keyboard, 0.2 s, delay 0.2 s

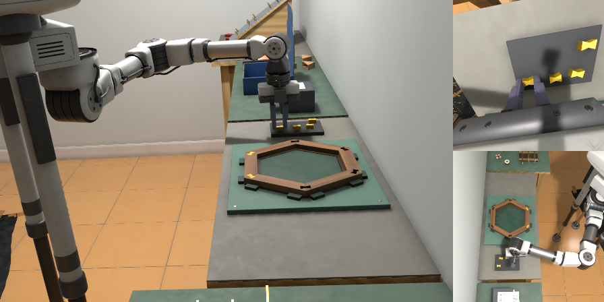R 120 476 1351, 0 100 0, 100 0 3, 20. Camera 1327, -3 38 93, 100 7 0

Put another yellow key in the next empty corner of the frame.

> d4 r19 s25 e1 x10
